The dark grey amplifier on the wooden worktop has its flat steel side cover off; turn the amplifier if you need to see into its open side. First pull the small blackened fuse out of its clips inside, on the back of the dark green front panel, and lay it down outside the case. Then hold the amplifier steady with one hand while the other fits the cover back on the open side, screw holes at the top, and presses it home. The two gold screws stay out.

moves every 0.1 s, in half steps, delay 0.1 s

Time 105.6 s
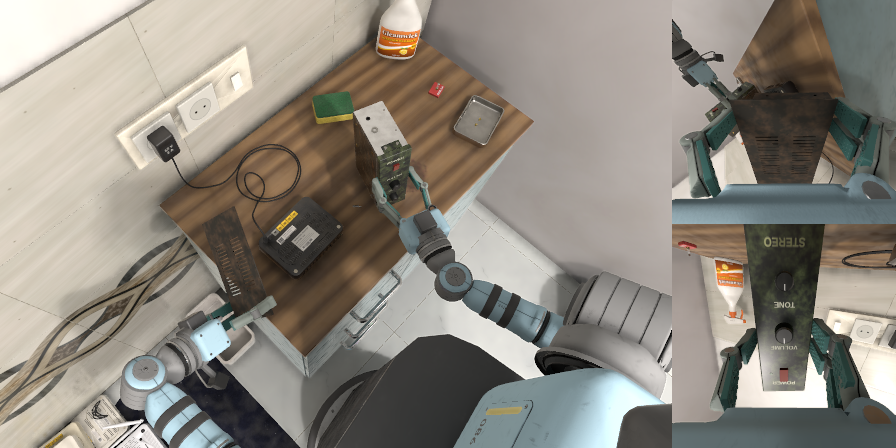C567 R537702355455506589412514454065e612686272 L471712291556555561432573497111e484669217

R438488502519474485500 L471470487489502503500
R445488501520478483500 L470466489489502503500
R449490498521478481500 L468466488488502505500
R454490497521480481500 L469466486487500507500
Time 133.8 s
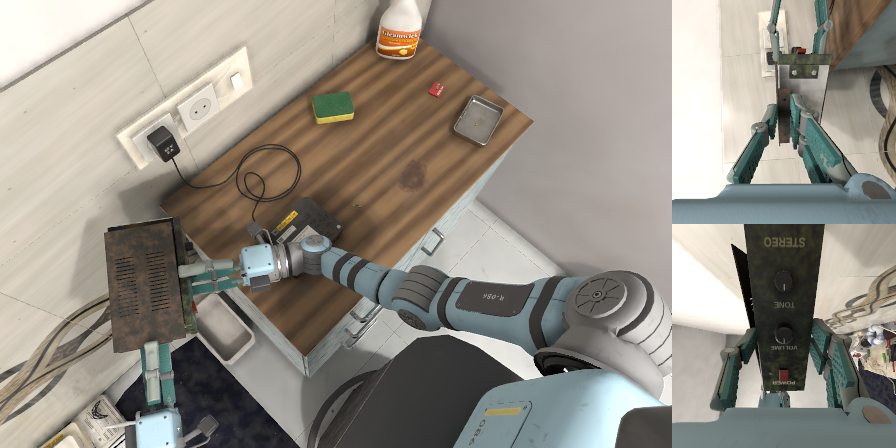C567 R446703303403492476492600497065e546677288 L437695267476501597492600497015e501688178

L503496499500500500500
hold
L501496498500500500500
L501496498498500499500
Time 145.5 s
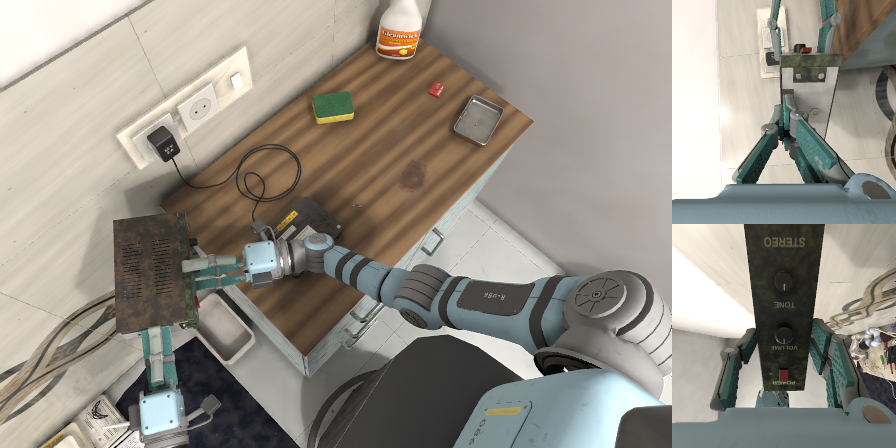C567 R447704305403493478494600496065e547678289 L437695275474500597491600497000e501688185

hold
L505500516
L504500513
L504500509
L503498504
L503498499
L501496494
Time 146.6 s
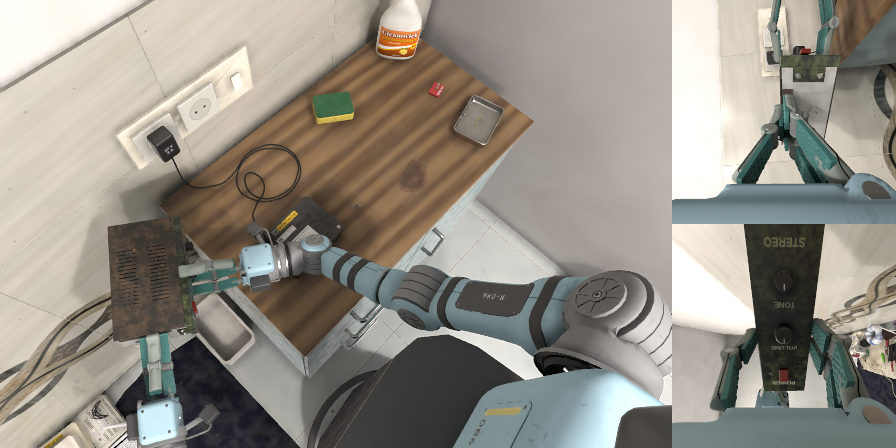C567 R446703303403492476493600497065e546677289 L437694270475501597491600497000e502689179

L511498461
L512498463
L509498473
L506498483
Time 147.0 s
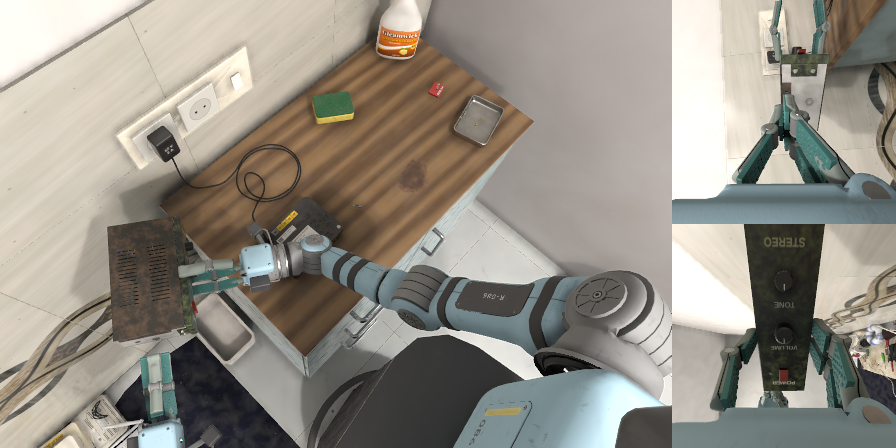C567 R446703303403492476493600497065e546677289 L439694262474501597491600497000e504689172

hold
L502498496
hold
hold
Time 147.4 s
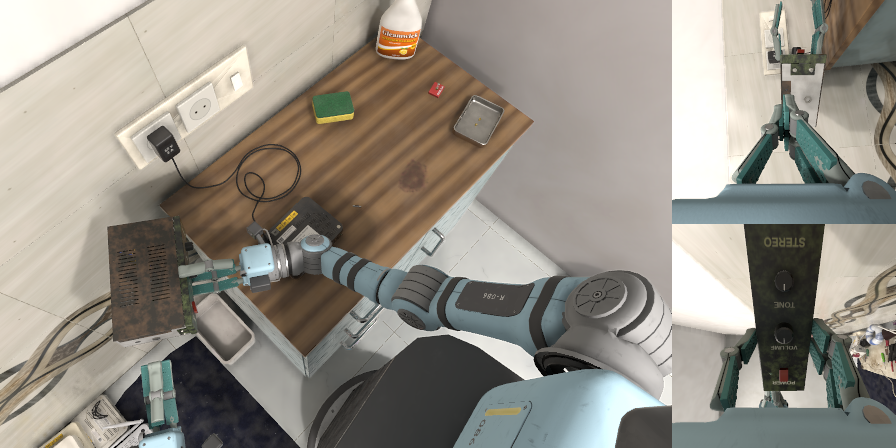C567 R446703303403492476493600497065e546677289 L439694260474501597491600497000e504688171

R512490504 L503498495500500500540
R520488513500500504500 L506498489500500500540
R534484522 L506498483500500500540
R546480533501500503500 L509498478500500500540
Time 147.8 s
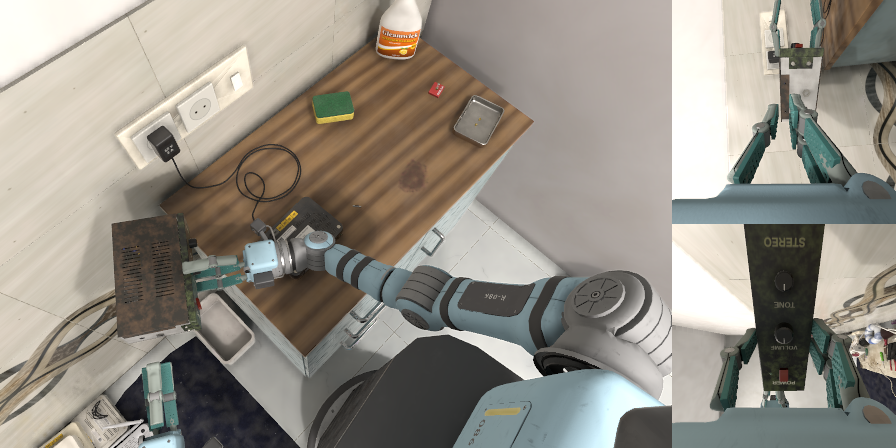C567 R450702306403494476494600497065e550679289 L440694258474501597491600497032e504688169

R559478539500500500500 L510498476500500500540
R568476542500500500500 L509496478502500501537
R574476540499502497500 L507498481
R576478537498502495500 L504498488
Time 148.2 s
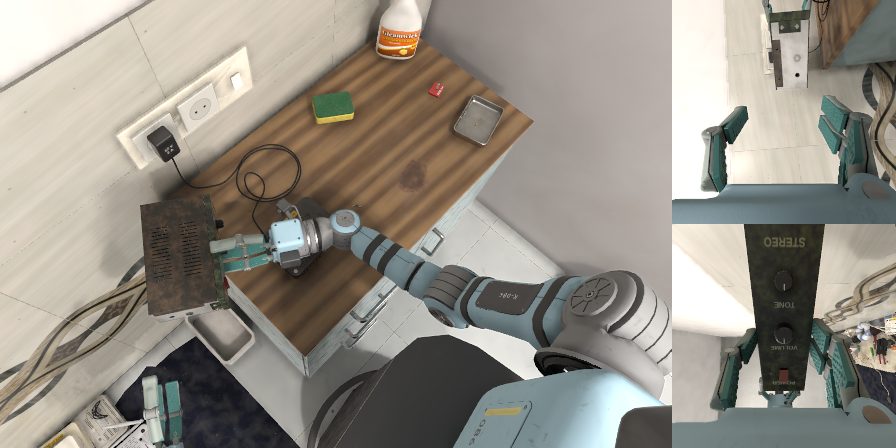C567 R463699315403500476501600496065e565684292 L441694254474501597491600497090e505687164

R576482537496506491500
R568486538494512490500 L502500496
R564492542492518489500
R557494543491520491500
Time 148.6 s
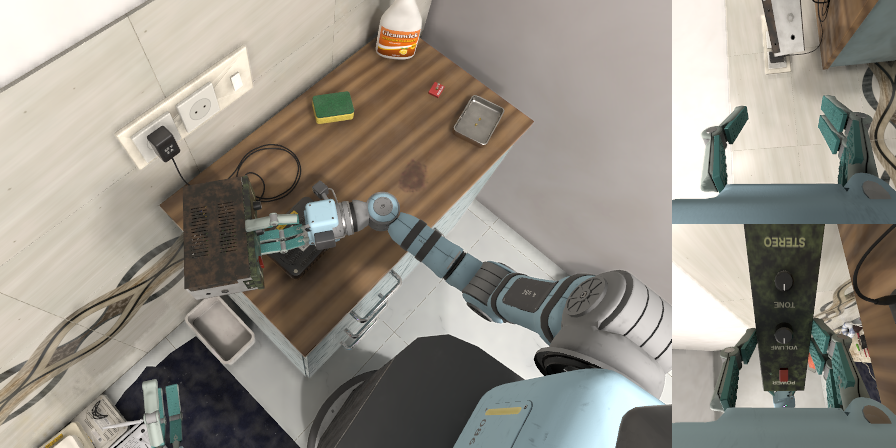C567 R479697325402513486514599491065e582686295 L441694253475500597491600497090e505687163

R545494543489524494500
R539496547488528498500 L501498498
R535496550487530503500
R532492550487532507500
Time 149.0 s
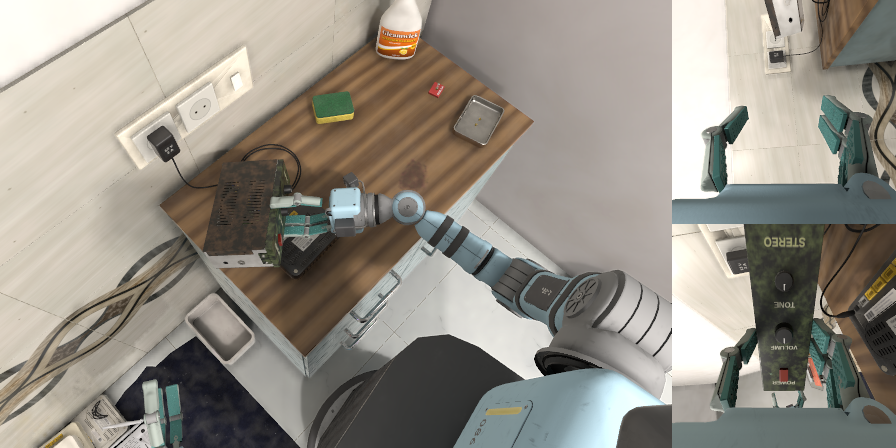C567 R488698336402519505518596477065e592685296 L441694253475500597491600497090e505687163

R529488549487532511500
R529488544488528514500
R531484541487528516500
R529482535486528518500
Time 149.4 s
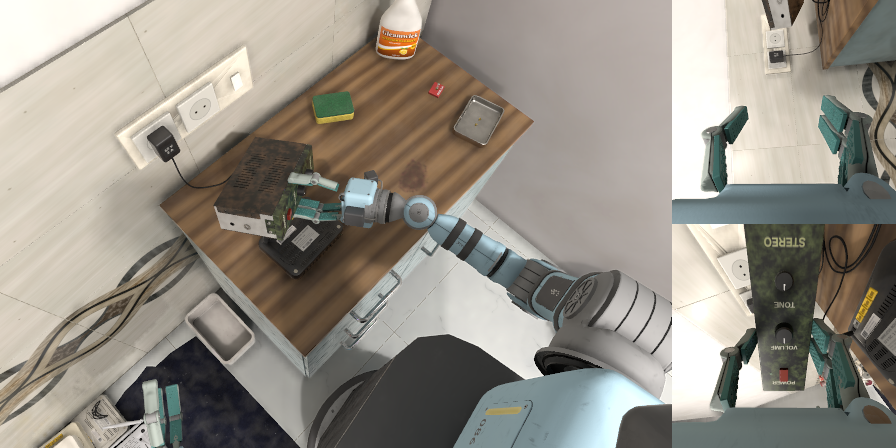C567 R495697346405515526504593463065e598684295 L441694253475500597491600497090e505687163

R526482529485526519500
R526480524484524523500
R524480519485522524500
R525482517484522523500
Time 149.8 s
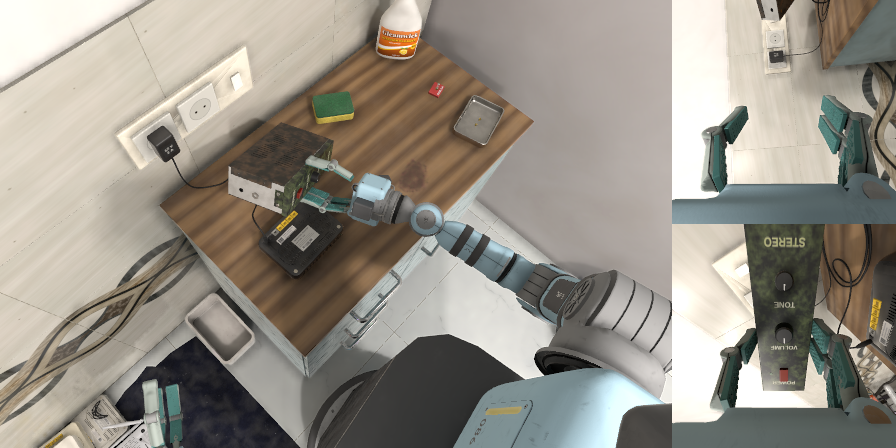C567 R501695352410507542484586451065e601685292 L441694253475500597491600497090e505687163

R525486513484522523500
R523484507483520525500
R524484506483520525500e507504481 Le500500500
R527486505483520525500 L501498498500500500500
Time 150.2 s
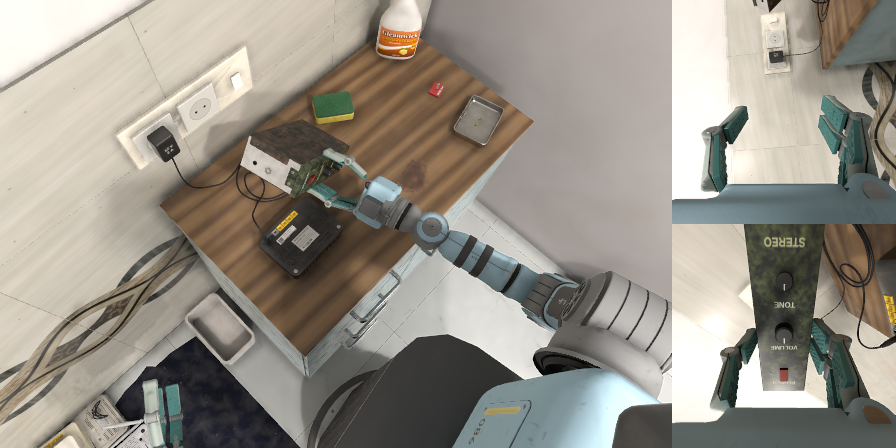C567 R507696356417503555465574443065e603686289 L441694253474501597491600497090e505688163

R530478499483522529500 L501496498
R536490496484522526500
R541490499485522524500
R543488500485522524500
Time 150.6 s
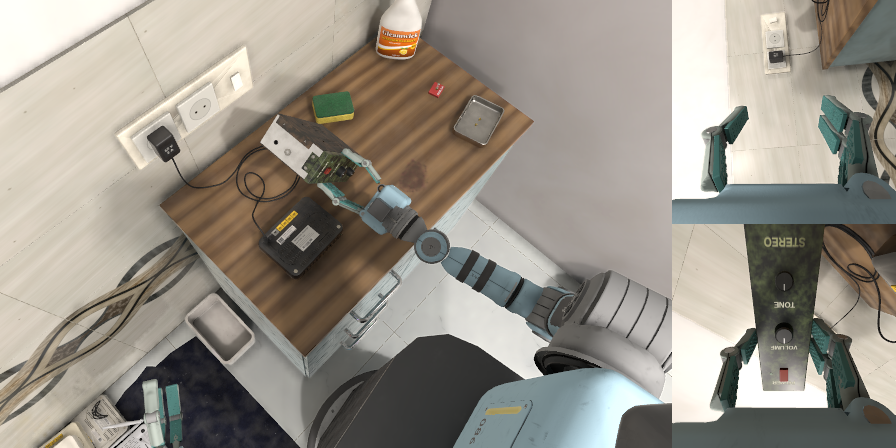C567 R514696356427498569442556440065e605687282 L441694253475501597491600497090e505687163

R547490497485522524500
R549492496488524523500
R554492496489524521500
R557494494489524521500
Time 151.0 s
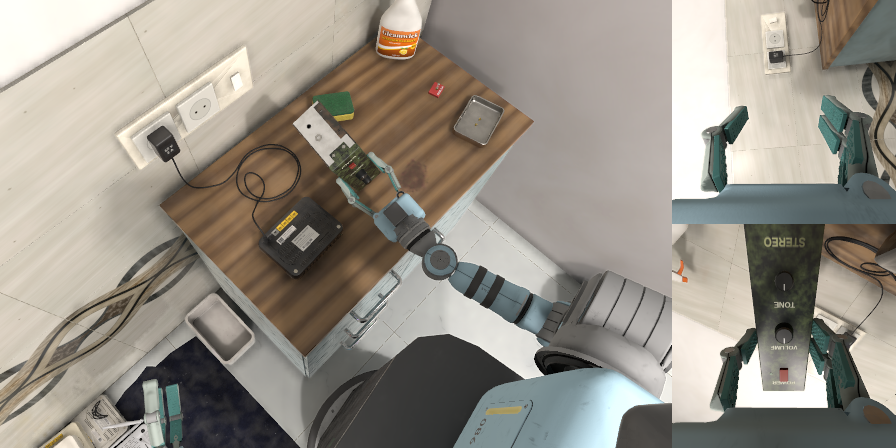C567 R525697356441499581425537446065e609686276 L441694253475501597491600497090e505687163

R561496491492526520500
R564496490492528520500
R564498490491526518500
R560500488492524516500
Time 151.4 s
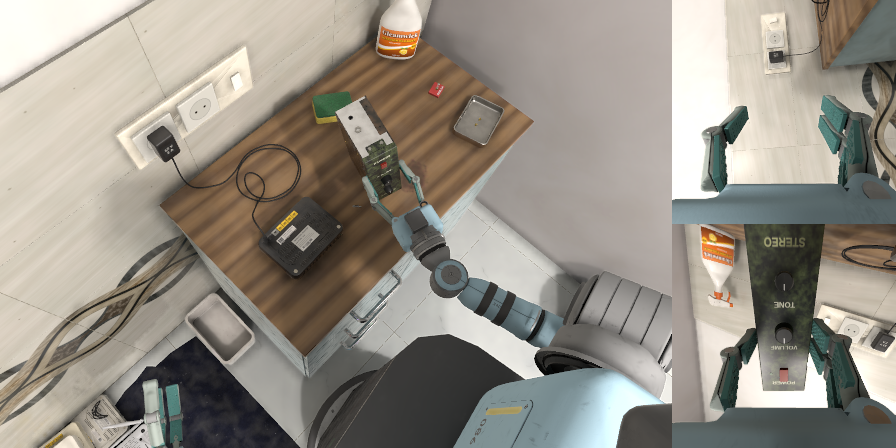C567 R539698354458502591411520459065e613685269 L441694253475501597491600497090e505687163

R558500487495522513500
R553500489498520512500
R541502490499516511500
R534506491500514509500
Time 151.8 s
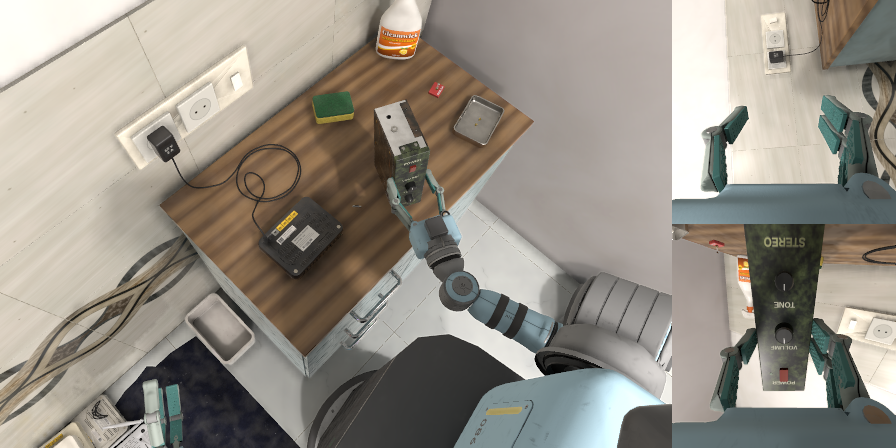C567 R550699351472506596405509471065e616684265 L441694253475501597491600497090e505687163

R526508493503510508500
R516510495503504506500
R509510496504502505500
R506508497507502504500
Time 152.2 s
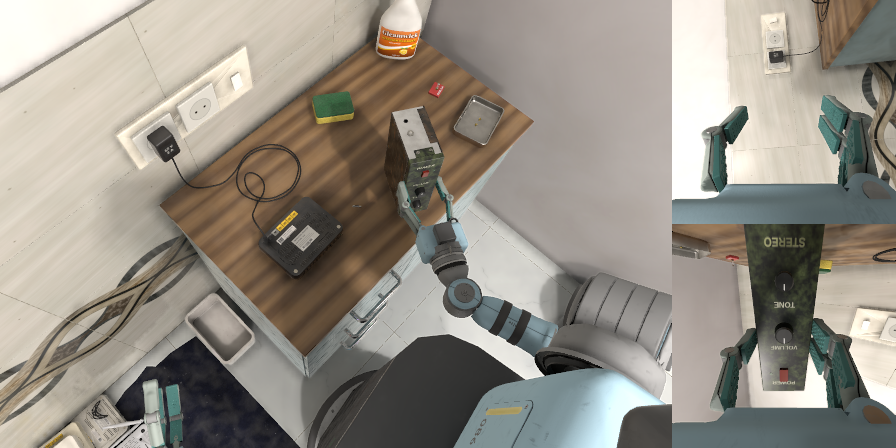C567 R554702350476505597403505476065e617683263 L441694253475501597491600497090e505687163

R504504497
R502500496504500500500
R502496496506500501500
hold
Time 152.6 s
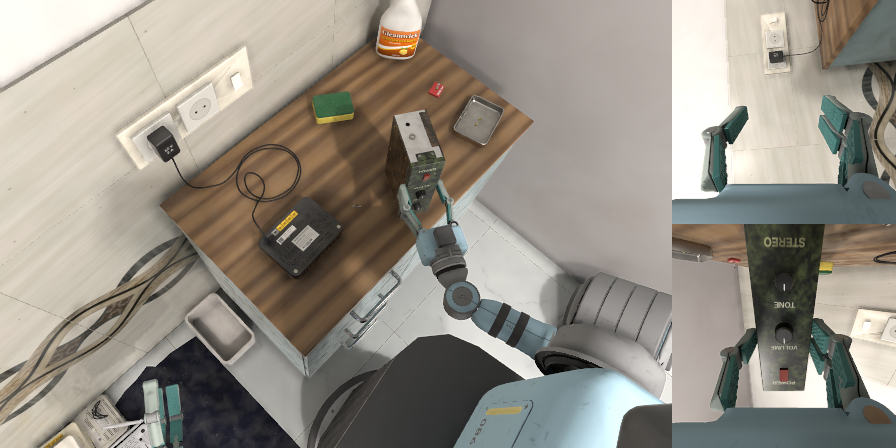C567 R554704350476504597403504476065e616684262 L441694253475501597491600497090e505687163

R500494500507500499500
R500494500
hold
hold
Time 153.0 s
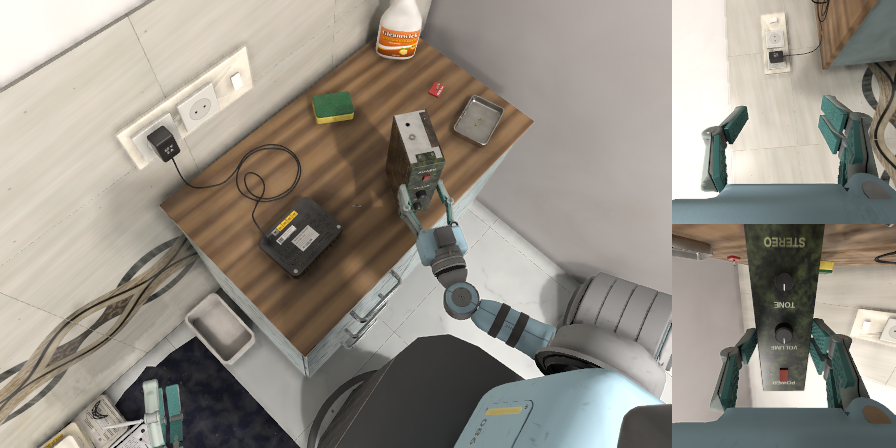C567 R554704350476503597403505476065e616684262 L441694253475501597491600497090e505687163

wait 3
R498492499 L499500497
hold
R498494499
hold
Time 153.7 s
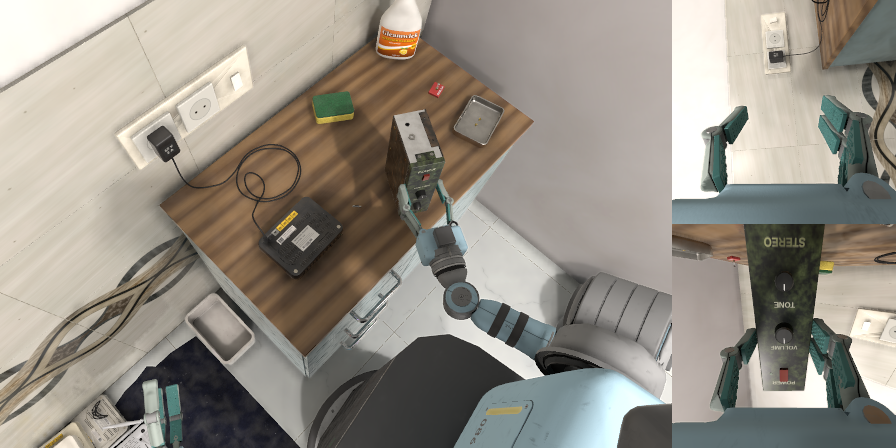C567 R554704350476503597403505476065e616684263 L441694253475501597491600497090e505687163

hold
hold
R501496498
R501498498
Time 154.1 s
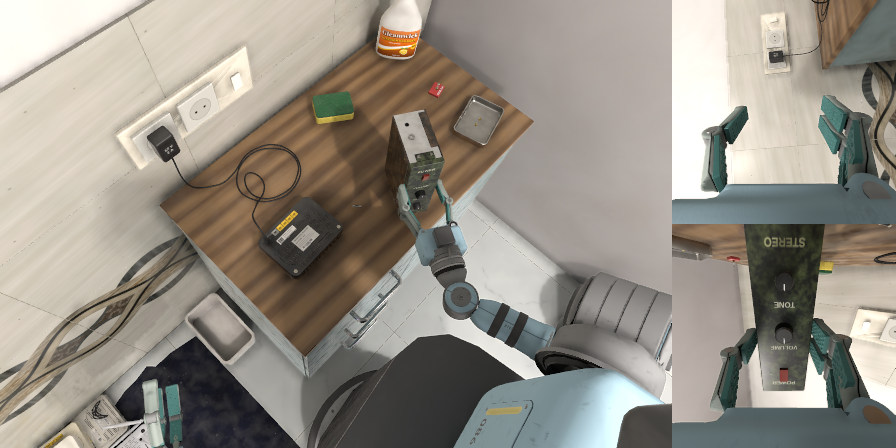C567 R554704350476503597403505476065e616684263 L441694253475501597491600497090e505687163

R502500496507502504500
R502504496
R502506496
R502504496504500502500
